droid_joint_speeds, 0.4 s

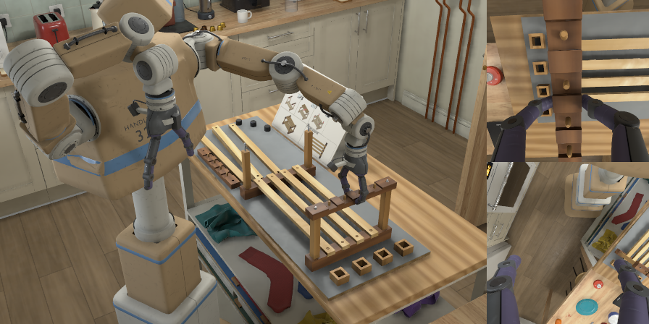R joints 145 28 -100 117 -83 50 88, 284 -201 526, 0 0 -100, 0 100 0, 126, tips 0 -74 146, 0 74 147. L joints 89 6 -128 29 -69 32 89, 526 283 220, 0 0 -100, -86 50 0, 31, tips 0 23 145, 0 -24 146. Torso joints 750. Base. Camera 976 -966 1161, -47 71 -53, 85 52 -5

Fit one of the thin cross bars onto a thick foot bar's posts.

[0.00, 0.00, 0.00, 0.00, 0.00, 0.00, 0.00, 0.00, 0.000, 0.000, 0.000, 0.000, 0.000, 0.000, 0.01, 0.01, -0.10, 0.07, 0.11, 0.05, 0.11, 0.87, 0.000, 0.000, 0.000, 0.000, 0.000, 0.000, 0.000, 0.000, 0.000, 0.000]
